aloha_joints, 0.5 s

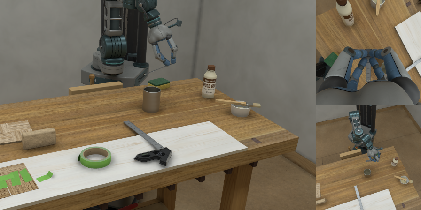R joints -33 -8 -10 109 -34 55 104, 384 418 1084, 5 47 -88, 87 -46 -19, 14, tips 0 -17 157, 17 0 158, 0 17 158, -17 0 157. Torso joints 544. Camera 2076 780 1631, -89 -21 -40, -26 96 7
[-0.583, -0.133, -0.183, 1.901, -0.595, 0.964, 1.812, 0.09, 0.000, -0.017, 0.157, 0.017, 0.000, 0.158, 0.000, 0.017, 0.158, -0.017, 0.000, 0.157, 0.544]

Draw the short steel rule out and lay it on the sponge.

[-0.838, -0.238, -0.325, 2.107, -0.242, 1.133, 1.544, 0.00, 0.000, -0.005, 0.152, 0.001, 0.000, 0.149, 0.000, 0.001, 0.149, -0.003, 0.000, 0.150, 0.544]
